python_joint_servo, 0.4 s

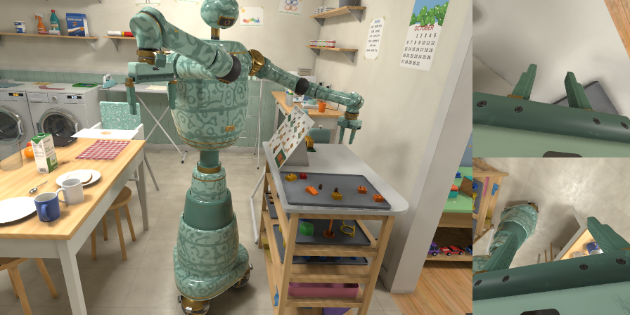R joints 93 -9 67 107 24 145 23, 336 -485 422, 0 0 -100, 0 -100 0, 110. L joints 44 59 -40 61 99 -103 -72, 445 567 141, -2 1 -100, 99 -11 -2, 46. Torso joints 465. Base. Camera 1076 -896 610, -65 66 -37, 70 71 5
right.servo_j([1.628, -0.165, 1.176, 1.859, 0.424, 2.537, 0.405])
right.gripper.move(0.110)
left.servo_j([0.772, 1.032, -0.695, 1.059, 1.728, -1.800, -1.249])
left.gripper.move(0.046)
torso.move(0.465)
base.move(0.000, 0.000, 0.000)

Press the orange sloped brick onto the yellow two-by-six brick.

right.servo_j([1.629, -0.164, 1.177, 1.858, 0.424, 2.537, 0.405])
left.servo_j([0.939, 0.840, -0.750, 1.017, 1.676, -1.928, -1.351])
